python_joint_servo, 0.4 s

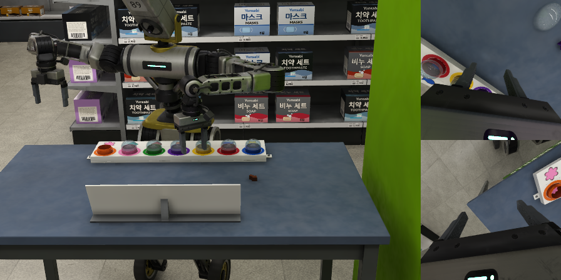R joints 142 77 -124 122 -72 99 -134, 331 -329 173, 1 0 -100, 4 100 0, 110. L joints 94 58 -89 109 93 -94 -84, 418 252 90, -1 1 -100, 70 -71 -1, 62. Torso joints 367. Base. Camera 1926 822 779, -88 -30 -38, -31 95 -2
right.servo_j([2.481, 1.344, -2.159, 2.129, -1.258, 1.730, -2.346])
right.gripper.move(0.110)
left.servo_j([1.638, 1.008, -1.561, 1.904, 1.630, -1.632, -1.465])
left.gripper.move(0.062)
torso.move(0.367)
base.move(0.000, 0.000, 0.000)

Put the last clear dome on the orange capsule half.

right.servo_j([2.481, 1.344, -2.158, 2.128, -1.257, 1.731, -2.347])
left.servo_j([1.633, 0.780, -1.573, 1.421, 1.605, -1.624, -1.721])
left.gripper.move(0.073)
